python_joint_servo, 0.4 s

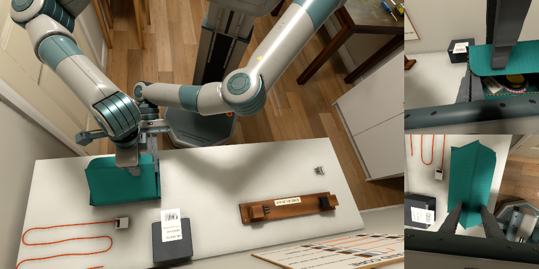R joints 64 29 -73 94 -117 90 127, 646 -130 153, 10 4 -99, -91 -40 -11, 48. L joints 64 -15 -123 72 -160 105 136, 630 -84 87, 83 40 -39, 45 -89 4, 2. Torso joints 846. Base. Camera 780 21 782, -43 2 -90, -27 95 15
right.servo_j([1.115, 0.502, -1.279, 1.638, -2.036, 1.566, 2.217])
right.gripper.move(0.048)
left.servo_j([1.121, -0.259, -2.138, 1.263, -2.800, 1.837, 2.365])
left.gripper.move(0.002)
torso.move(0.846)
base.move(0.000, 0.000, 0.000)

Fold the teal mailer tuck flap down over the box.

right.servo_j([1.146, 0.486, -1.273, 1.608, -1.964, 1.633, 2.202])
left.servo_j([1.121, -0.261, -2.137, 1.262, -2.797, 1.839, 2.360])
left.gripper.move(0.000)
